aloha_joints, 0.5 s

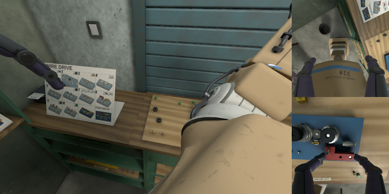R joints 23 135 -112 108 -6 22 -127, -73 -639 73, 0 0 -100, -94 -34 0, 70, tips 0 -45 146, 0 42 147. L joints 166 -19 -131 63 -2 93 -40, 280 -46 437, 0 0 -100, 0 -100 0, 126, tips 0 75 146, 0 -74 147. Torso joints 514. Base. Head -54 40. Camera 66 -73 543, 45 -62 -65, -81 -58 0
[2.892, -0.325, -2.279, 1.107, -0.028, 1.617, -0.692, 1.00, 0.000, 0.075, 0.146, 0.000, -0.074, 0.147, 0.398, 2.350, -1.951, 1.890, -0.106, 0.391, -2.224, 0.55, 0.000, -0.045, 0.146, 0.000, 0.042, 0.147, 0.514, 0.000, 0.000, 0.000, -0.948, 0.700]

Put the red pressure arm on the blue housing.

[2.892, -0.325, -2.279, 1.107, -0.028, 1.617, -0.692, 1.00, 0.000, 0.075, 0.146, 0.000, -0.074, 0.147, 0.416, 2.317, -1.971, 1.879, -0.098, 0.365, -2.223, 0.44, 0.000, -0.026, 0.144, 0.000, 0.015, 0.142, 0.514, 0.000, 0.000, 0.000, -0.947, 0.700]
